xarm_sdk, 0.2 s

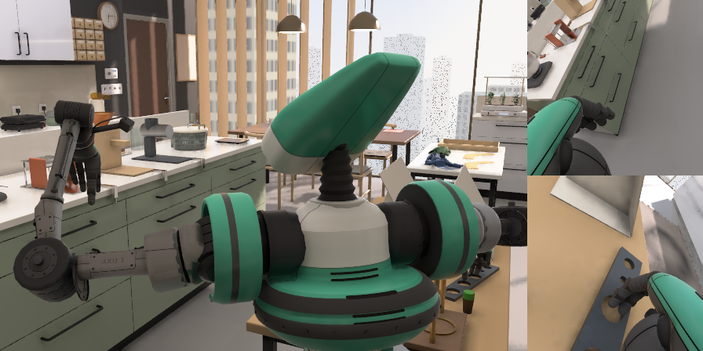R 532 -661 812, -1 0 -100, 51 -86 0, 55, tips 15 12 124, 24 82 126, 6 82 125, -10 40 66, -21 39 59. L 415 456 1176, 0 0 -100, -100 0 0, 96, tips 15 12 123, 21 -106 124, 4 -106 125, -13 -107 122, -28 -104 102. Base. Camera -797 350 1470, 95 -24 -21, -24 -97 0
right.set_servo_cartesian([531.8, -661.2, 811.6, -179.8, 0.3, 30.6])
right.set_gripper_position(489)
right.move_thumb(14.6, 11.6, 124.2)
right.move_index(23.6, 81.8, 125.5)
right.move_middle(5.8, 81.7, 125.4)
right.move_ring(-9.6, 39.8, 65.7)
right.move_little(-21.3, 38.9, 59.3)
left.set_servo_cartesian([415.1, 455.7, 1175.6, 179.9, 0.0, -90.0])
left.set_gripper_position(850)
left.move_thumb(15.0, 12.0, 123.1)
left.move_index(21.1, -105.7, 124.2)
left.move_middle(4.0, -106.2, 125.3)
left.move_ring(-12.6, -106.9, 121.5)
left.move_little(-28.1, -104.4, 102.2)
base.move(0.0, 0.0, 0.0)

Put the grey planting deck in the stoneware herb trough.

right.set_servo_cartesian([531.0, -661.0, 797.3, -179.8, 0.3, 30.7])
right.move_thumb(14.7, 11.6, 124.2)
right.move_index(23.6, 82.0, 125.5)
right.move_middle(5.8, 82.5, 125.3)
right.move_little(-21.3, 38.9, 59.1)
left.set_servo_cartesian([415.1, 455.6, 1175.5, 179.9, 0.0, -90.0])
